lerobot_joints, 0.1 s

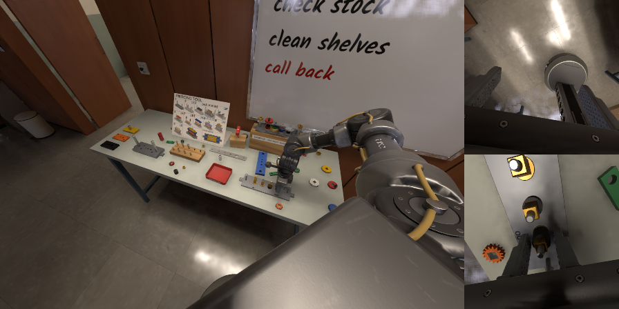R joints 74 62 -115 99 -52 -13 -97, 400 -464 35, 0 0 -100, 66 -75 0, 33. L joints -27 138 29 105 -70 38 136, 465 429 470, 0 0 -100, 0 -100 0, 110. Torso joints 900. Base. Head -28 46. Camera 121 -38 747, 61 -33 -72, -47 -88 0
{"right_j1.pos": 73.8, "right_j2.pos": 62.2, "right_j3.pos": -115.2, "right_j4.pos": 98.8, "right_j5.pos": -51.7, "right_j6.pos": -13.0, "right_j7.pos": -97.3, "right_grip.pos": 30, "left_j1.pos": -26.9, "left_j2.pos": 138.2, "left_j3.pos": 29.4, "left_j4.pos": 105.1, "left_j5.pos": -69.8, "left_j6.pos": 38.0, "left_j7.pos": 135.9, "left_grip.pos": 100, "t1.pos": 899.9, "forward.pos": 0.0, "left.pos": 0.0, "turn_left.pos": 0.0, "pan.pos": -27.9, "tilt.pos": 45.9}

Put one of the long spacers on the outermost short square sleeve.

{"right_j1.pos": 74.0, "right_j2.pos": 62.4, "right_j3.pos": -115.1, "right_j4.pos": 99.4, "right_j5.pos": -51.9, "right_j6.pos": -13.4, "right_j7.pos": -97.0, "right_grip.pos": 30, "left_j1.pos": -26.9, "left_j2.pos": 138.2, "left_j3.pos": 29.4, "left_j4.pos": 105.1, "left_j5.pos": -69.8, "left_j6.pos": 38.0, "left_j7.pos": 135.9, "left_grip.pos": 100, "t1.pos": 899.9, "forward.pos": 0.0, "left.pos": 0.0, "turn_left.pos": 0.0, "pan.pos": -27.9, "tilt.pos": 45.9}
